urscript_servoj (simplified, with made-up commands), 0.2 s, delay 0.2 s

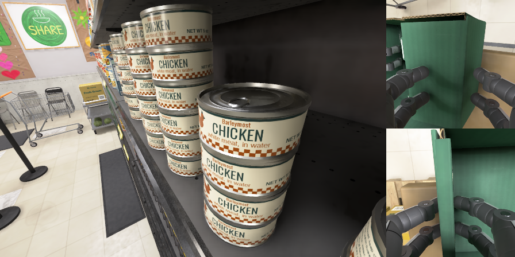R joints -6 16 39 44 43 -123 -40, 592 -142 21, 0 0 -100, 2 100 0, 6, tips 18 -12 144, 18 10 144, -18 10 144, -18 -11 144. L joints 3 13 50 38 78 -126 -42, 592 91 89, -1 -53 -85, 0 85 -53, 54, tips 18 35 147, 18 -34 147, -18 -35 146, -18 35 147. Torso joints 680. Base. Camera -3940 999 778, 78 -43 -46, -51 -86 -7
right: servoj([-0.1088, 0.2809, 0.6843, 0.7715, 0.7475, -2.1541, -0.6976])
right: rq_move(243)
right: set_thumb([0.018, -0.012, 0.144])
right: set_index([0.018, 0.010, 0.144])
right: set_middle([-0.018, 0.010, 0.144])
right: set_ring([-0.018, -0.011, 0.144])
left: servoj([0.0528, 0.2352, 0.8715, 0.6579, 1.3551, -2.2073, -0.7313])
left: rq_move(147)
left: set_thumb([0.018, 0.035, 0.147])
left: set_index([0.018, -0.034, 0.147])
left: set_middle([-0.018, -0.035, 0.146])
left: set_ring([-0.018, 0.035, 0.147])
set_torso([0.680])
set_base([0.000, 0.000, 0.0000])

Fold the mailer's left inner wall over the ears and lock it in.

right: servoj([-0.1088, 0.2850, 0.6788, 0.7677, 0.7457, -2.1492, -0.6985])
right: rq_move(255)
right: set_thumb([0.018, -0.008, 0.142])
right: set_index([0.018, 0.007, 0.143])
right: set_middle([-0.018, 0.004, 0.142])
right: set_ring([-0.018, -0.005, 0.142])
left: servoj([-0.0947, 0.2462, 0.8194, 0.7037, 1.0298, -2.1493, -0.6768])
left: rq_move(186)
left: set_thumb([0.018, 0.025, 0.145])
left: set_index([0.018, -0.020, 0.144])
left: set_middle([-0.018, -0.021, 0.144])
left: set_ring([-0.018, 0.021, 0.144])
set_base([0.000, 0.000, -0.0002])
